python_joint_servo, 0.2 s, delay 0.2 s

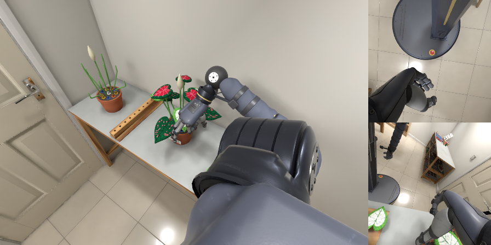R joints -27 45 40 114 89 -97 -70, 299 -427 1107, 0 -4 -100, 34 94 -4, 75, tips 15 -12 123, 20 35 72, 4 121 123, -14 118 118, -19 34 62. L joints -7 10 -94 13 35 -14 17, -96 309 594, -61 52 -59, -40 44 80, 21, tips 15 -29 124, 21 -64 125, 4 -65 125, -12 -65 122, -28 -67 109. Torso joints 927. Base. Head -56 49. Camera 94 -65 1635, 37 -55 -75, -83 -56 0
right.servo_j([-0.464, 0.791, 0.691, 1.988, 1.549, -1.698, -1.218])
right.gripper.move(0.075)
right.move_thumb(0.015, -0.012, 0.123)
right.move_index(0.020, 0.035, 0.072)
right.move_middle(0.004, 0.121, 0.123)
right.move_ring(-0.014, 0.118, 0.118)
right.move_little(-0.019, 0.034, 0.062)
left.servo_j([-0.115, 0.168, -1.645, 0.222, 0.604, -0.239, 0.294])
left.gripper.move(0.021)
left.move_thumb(0.015, -0.029, 0.124)
left.move_index(0.021, -0.064, 0.125)
left.move_middle(0.004, -0.065, 0.125)
left.move_ring(-0.012, -0.065, 0.122)
left.move_little(-0.028, -0.067, 0.109)
torso.move(0.927)
base.move(0.000, 0.000, 0.000)
head.move(-0.978, 0.849)

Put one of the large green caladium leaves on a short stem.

right.servo_j([-0.682, 0.841, 0.664, 1.858, 1.557, -1.727, -1.749])
right.move_thumb(0.015, -0.012, 0.124)
right.move_little(-0.019, 0.035, 0.062)
left.servo_j([-0.114, 0.179, -1.648, 0.245, 0.582, -0.248, 0.320])
left.move_thumb(0.015, -0.029, 0.125)
left.move_middle(0.004, -0.065, 0.126)
